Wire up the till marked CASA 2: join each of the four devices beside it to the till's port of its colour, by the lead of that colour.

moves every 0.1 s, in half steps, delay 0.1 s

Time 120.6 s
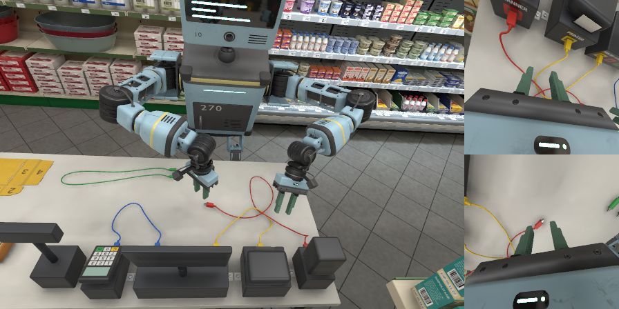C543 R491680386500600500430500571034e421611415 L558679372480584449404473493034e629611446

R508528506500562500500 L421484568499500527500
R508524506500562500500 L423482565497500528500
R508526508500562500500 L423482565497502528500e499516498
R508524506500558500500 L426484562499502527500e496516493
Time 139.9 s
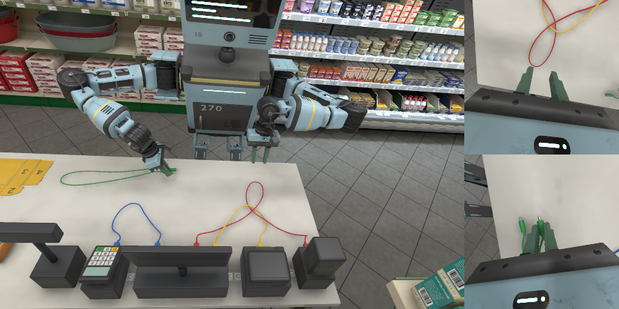C543 R454692420542591505513500401011e368621454 L541665416501598483400500495034e618617435

R457488458500532500500
R452492453500536500500
R446494449500538500500
R443494445500536500500
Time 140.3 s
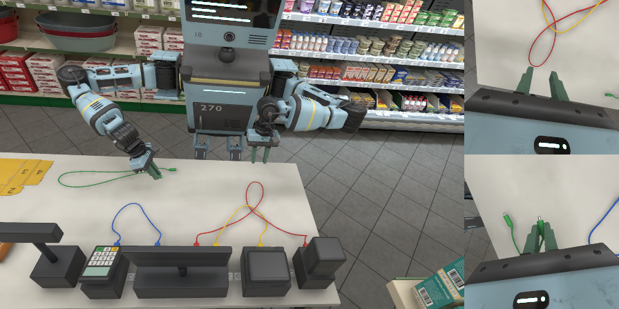C543 R444689410542591495489500401011e365621461 L541665416501598483400500495034e618617435

R445494445500536500500
R445494445500538500500
R446494447498536501500
R444496447498536501500
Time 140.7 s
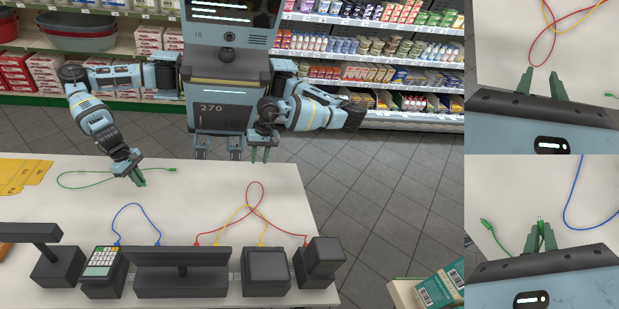C543 R432688398539591484462500408011e363621465 L541665416501598483400500494034e618617435

R444496447500536500500e500492500
R446496447500536500500
R447496444500536500500
R446498447500536500500
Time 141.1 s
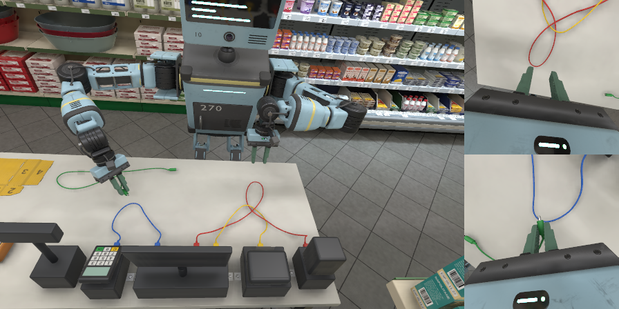C543 R420687386534590474438500421011e363620466 L541665416501598483400500494034e618617435

R444496447500536500500
R446496447501536502500
R446498447501536502500
R445498445498536501500
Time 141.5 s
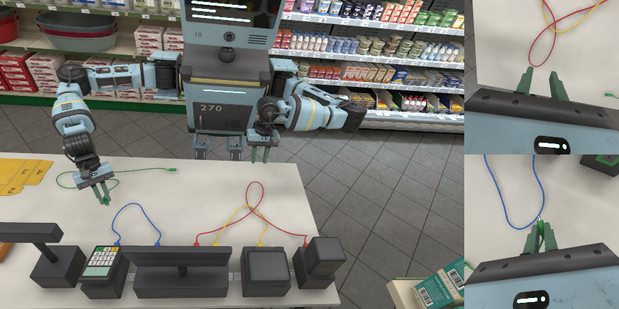C543 R408687374525591466419500441011e364620463 L541665416501598483400500495034e618617435

R445498445498536501500
R446498447500536500500e515490471
R446498447500536500500
R445498445498536501500
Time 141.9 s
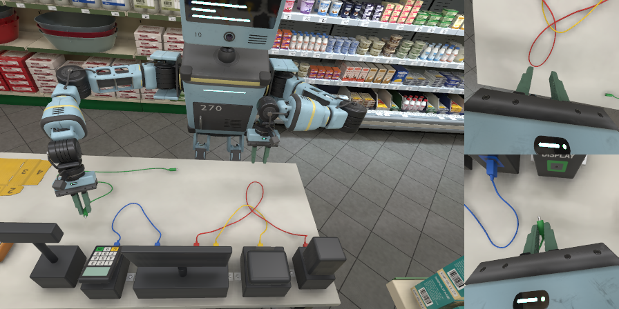C543 R396686362515591461406501465011e366619457 L541665416501598483400500495034e618617435

R446500449500536500500
R452498455500532500500
R461498463501526502500
R477500477499516502500
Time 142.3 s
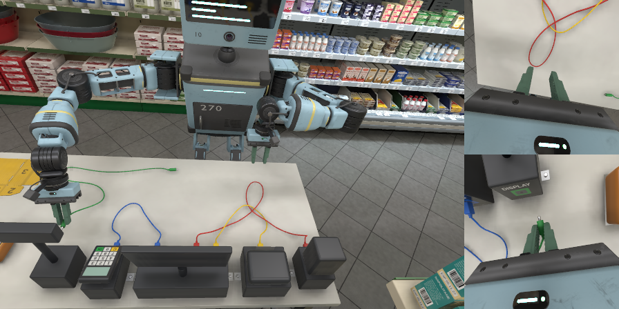C543 R385686352505591458401501490011e371619450 L541665416501598483400500495034e618617435

R491500490
hold
hold
hold
R528514488502502499500
